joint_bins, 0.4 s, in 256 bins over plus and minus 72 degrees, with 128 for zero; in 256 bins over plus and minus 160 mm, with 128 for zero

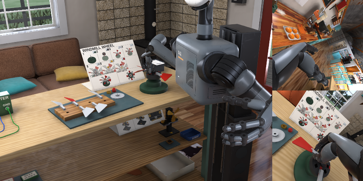R joints -36 14 63 133 31 -87 24, 124 -648 156, 1 0 -100, 37 -93 0, 6, tips 17 35 123, 25 58 125, 6 58 124, -14 43 57. L joints -44 17 83 124 -70 65 -117, 235 529 408, 89 -45 -1, -42 -84 34, 96, tips 17 13 122, 29 -106 124, 6 -107 125, -18 -107 121. Torso joints 679. Base. Camera 623 1163 772, -21 -90 -38, -97 24 -3

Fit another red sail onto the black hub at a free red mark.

128 125 128 129 129 134 124 0 128 128 128 128 128 128 128 128 128 128 128 128 128 128 128 128 128 128 128 255 128 128 128 128 128 128 128 128 128 128 128 128 128 128 128 128
